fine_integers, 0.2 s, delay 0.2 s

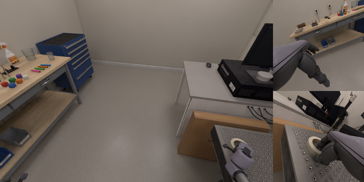R 416 -771 799, 19 -28 -94, 23 -92 32, 18, tips 16 32 124, 22 64 126, 5 66 125, -11 40 66, -27 38 60. L 551 430 937, 34 -5 -94, -44 -89 -12, 96, tips 15 12 123, 26 -105 124, 5 -106 125, -16 -106 122, -40 -102 103. Base. Camera 242 -26 1615, 74 -23 -63, -30 -95 0
41600,-77081,79894,27980,3713,2229,1797,1606,3191,12409,2197,6408,12567,500,6568,12520,-1129,3996,6623,-2703,3757,5981,55057,43000,93714,-29715,7268,-5381,9600,1503,1197,12309,2592,-10542,12444,500,-10618,12530,-1612,-10636,12167,-3972,-10202,10318,0,0,0

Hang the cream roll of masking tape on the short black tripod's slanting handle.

41373,-77114,79481,27953,3680,2184,1323,1545,3488,12316,2134,5880,12456,500,5931,12525,-1132,4022,6601,-2703,3756,5953,55029,43040,93734,-29713,7265,-5373,9600,1500,1195,12310,2592,-10540,12445,500,-10616,12531,-1612,-10636,12167,-3972,-10201,10319,-2,7,-1
